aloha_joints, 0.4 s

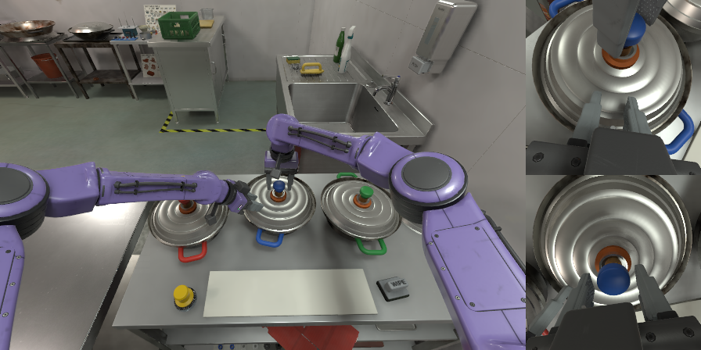R joints 102 8 61 53 -36 -91 71, 628 -75 153, 1 0 -100, -9 -100 0, 54. L joints 108 24 48 91 -49 -17 -18, 588 3 114, 32 -60 -73, -88 -47 0, 31. Torso joints 762. Base. Camera 129 -3 682, 72 -3 -70, -4 -100 0
[1.878, 0.421, 0.841, 1.584, -0.851, -0.304, -0.316, 0.33, 1.784, 0.140, 1.062, 0.928, -0.633, -1.585, 1.238, 0.58, 0.762, 0.000, 0.000, 0.000]

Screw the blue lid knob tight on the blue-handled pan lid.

[1.859, 0.410, 0.842, 1.565, -0.850, -0.311, -0.321, 0.33, 1.769, 0.136, 1.078, 0.908, -0.645, -1.595, 1.112, 0.30, 0.762, 0.000, 0.000, 0.000]
